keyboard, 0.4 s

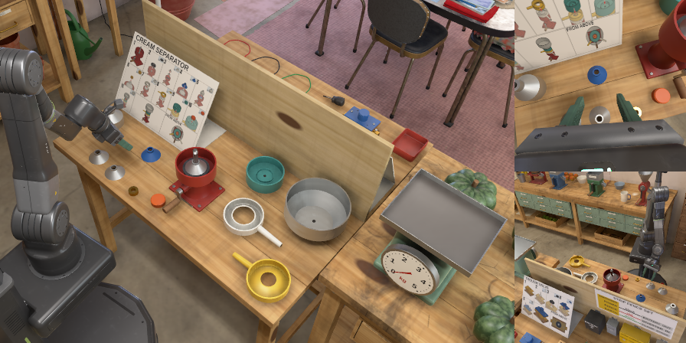R -372 1281 1193, 38 88 29, 62 -1 -78, 60. Base. Camera 1423, 4 76 64, 100 -6 0

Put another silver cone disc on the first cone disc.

> a75 f41 w32 q11
